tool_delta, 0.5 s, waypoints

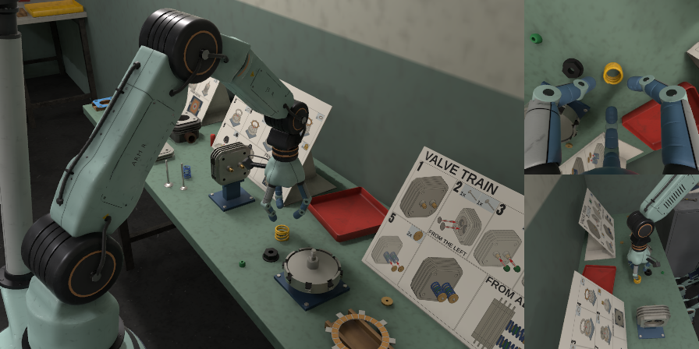R 55 684 1007, 0 100 0, 74 0 67, 48, tips 0 -32 147, 27 16 147, -28 16 147. Base. Camera 769, 0 50 87, 100 -1 0

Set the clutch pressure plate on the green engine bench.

R409463463501500521499t500500500i500500500m499500500 B500500500
